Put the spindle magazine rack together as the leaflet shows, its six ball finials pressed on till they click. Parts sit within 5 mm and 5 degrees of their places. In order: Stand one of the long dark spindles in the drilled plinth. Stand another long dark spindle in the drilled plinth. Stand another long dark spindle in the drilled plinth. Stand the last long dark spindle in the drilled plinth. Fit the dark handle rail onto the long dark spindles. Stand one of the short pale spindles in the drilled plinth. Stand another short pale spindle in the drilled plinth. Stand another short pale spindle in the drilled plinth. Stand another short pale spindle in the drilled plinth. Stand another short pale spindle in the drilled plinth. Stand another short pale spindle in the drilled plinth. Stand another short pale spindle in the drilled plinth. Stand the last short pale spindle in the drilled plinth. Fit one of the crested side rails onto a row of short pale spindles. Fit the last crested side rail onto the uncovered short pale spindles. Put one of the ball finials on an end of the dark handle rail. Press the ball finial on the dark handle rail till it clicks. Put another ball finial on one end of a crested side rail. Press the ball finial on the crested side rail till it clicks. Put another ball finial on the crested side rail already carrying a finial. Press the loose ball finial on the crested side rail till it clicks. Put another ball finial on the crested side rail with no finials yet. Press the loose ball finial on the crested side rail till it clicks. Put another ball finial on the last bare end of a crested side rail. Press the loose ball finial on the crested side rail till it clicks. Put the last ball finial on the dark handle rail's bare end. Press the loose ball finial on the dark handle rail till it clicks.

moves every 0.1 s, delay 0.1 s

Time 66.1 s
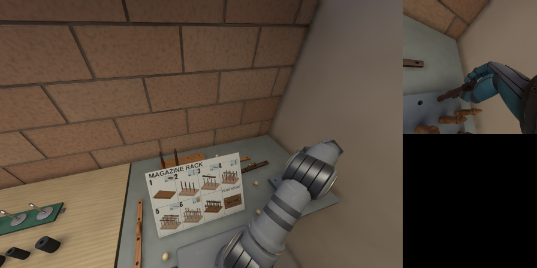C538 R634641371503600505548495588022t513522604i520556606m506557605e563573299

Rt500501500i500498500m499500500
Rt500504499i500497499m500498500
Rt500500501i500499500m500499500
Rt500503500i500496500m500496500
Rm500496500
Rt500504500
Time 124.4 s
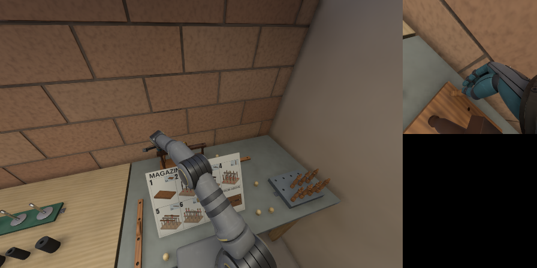C538 R438657397502600492472508596003t513532604i519545605m506550605e495591316

Rt501497500i500502500m500503500
Rt500495500i500506500m500505500
Rt500489500i500512500m500509500
Rt500490501i501512501m500507500
Rm500504500
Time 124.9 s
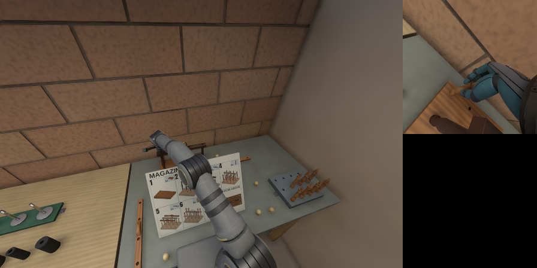C538 R438657397502600492472509596018t513525604i519553605m506558605e495591316

Rt500496500
hold
hold
hold
hold
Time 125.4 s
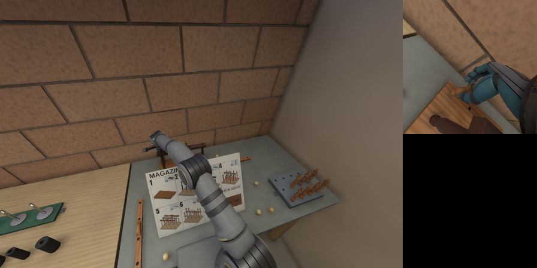C538 R438657397502600492472509596028t513519604i520559605m506560605e495591316

hold
hold
hold
hold
hold
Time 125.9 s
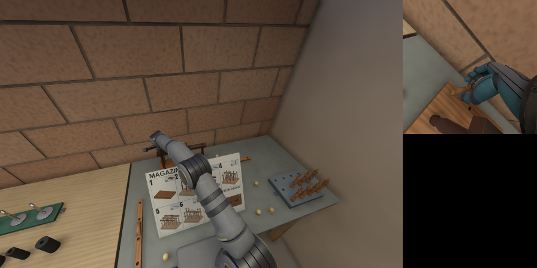C538 R438657397502600492472509596028t513519604i520559605m506560605e495591316

hold
hold
R501498500
R501488500
R501477500
